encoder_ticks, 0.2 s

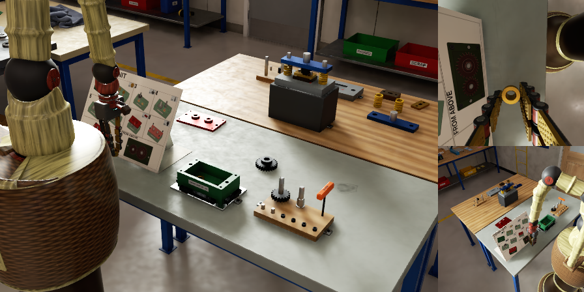R joints -24 11 52 108 6 7 -76, 365 155 90, 0 2 -100, -100 -8 -1, 30. Torso joints 418. Base. Camera -575 -1124 981, 66 56 -50, 65 -76 0
1772,2174,2643,3281,2111,2133,1182,30,418,0,0,2048

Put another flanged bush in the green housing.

1874,2164,2627,3297,2062,2146,1130,1,418,0,0,2048
